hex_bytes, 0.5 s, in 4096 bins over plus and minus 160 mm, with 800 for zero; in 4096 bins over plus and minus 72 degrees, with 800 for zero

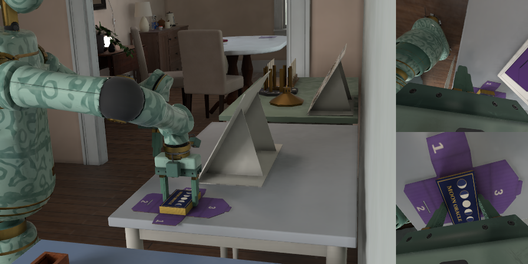R -70 513 1263, 0 100 0, 95 0 -32, 69. L -147 460 1512, -8 97 -24, 95 0 -31, 0. Base. Camera 530, -1 26 97, 100 5 0

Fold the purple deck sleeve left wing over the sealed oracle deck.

7718028058047FE8052DC800800800800800800FFF800800800
